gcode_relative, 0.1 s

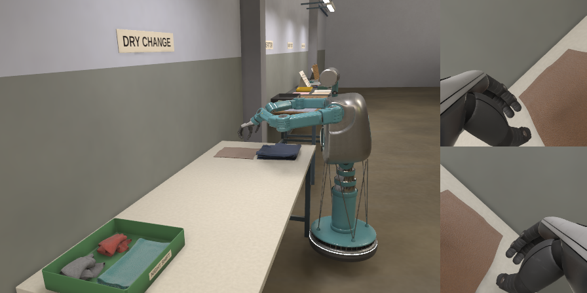R 686 -91 953, 17 0 -98, 98 0 17, 27, tips 15 26 124, 21 68 125, 4 68 125. L 685 126 952, 17 0 -99, -99 0 -17, 27, tips 15 -25 124, 21 -67 125, 4 -68 125. Base. Camera -45 2395 1539, 36 -89 -26, -93 -37 -5

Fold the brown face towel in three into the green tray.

T1 G91 G1 X3.3 Y1.0 Z-6.2 A-0.1 B0.7 C0.0 S29.9
T1 M100 (thumb) -0.1 -1.8 -0.3
T1 M100 (index) 0.0 1.7 -0.1
T1 M100 (middle) 0.0 1.3 0.2
T2 G91 G1 X2.1 Y-0.3 Z-6.1 A-0.1 B0.7 C0.0 S30.2
T2 M100 (thumb) 0.0 2.0 -0.1
T2 M100 (index) 0.0 -3.1 0.0
T2 M100 (middle) 0.0 -1.7 0.3
